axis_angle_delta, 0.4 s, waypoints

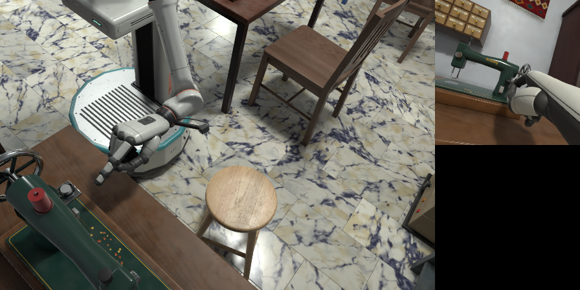R 511 612 71, 71 20 -67, 70 -24 67, 0, tips 40 114 131, 30 150 177, 8 50 102, -13 47 94, -24 45 126. Camera 768 1021 863, -52 -31 -80, -64 76 12

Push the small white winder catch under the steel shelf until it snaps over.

position: -4.5 -1.5 5.0; rotation: -0.16 0.21 -0.96 0.6; thumb: 0.0 0.3 -0.4; index: 0.1 0.0 0.0; middle: 0.0 0.0 0.0; ring: 0.0 0.0 0.2; little: 0.5 0.0 -0.4
